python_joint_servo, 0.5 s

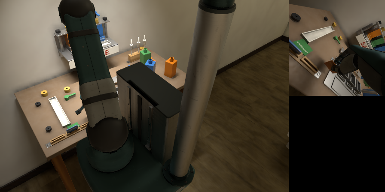R joints 106 40 136 -35 -21, -58 -412 912, -23 0 -97, 0 -100 0, 0, tips 15 40 124, 20 54 125, 4 53 125. Torso joints 750. Base. Camera 226 365 1720, -46 -58 -67, -79 61 2
arm.servo_j([1.858, 0.700, 2.368, -0.606, -0.364])
arm.gripper.move(0.000)
arm.move_thumb(0.015, 0.040, 0.124)
arm.move_index(0.020, 0.054, 0.125)
arm.move_middle(0.004, 0.053, 0.125)
torso.move(0.750)
base.move(0.000, 0.000, 0.000)

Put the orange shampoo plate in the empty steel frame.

arm.servo_j([1.853, 0.699, 2.369, -0.607, -0.362])
arm.move_thumb(0.016, 0.052, 0.120)
arm.move_index(0.020, 0.047, 0.122)
arm.move_middle(0.004, 0.048, 0.123)
base.move(-0.117, 0.000, -0.002)
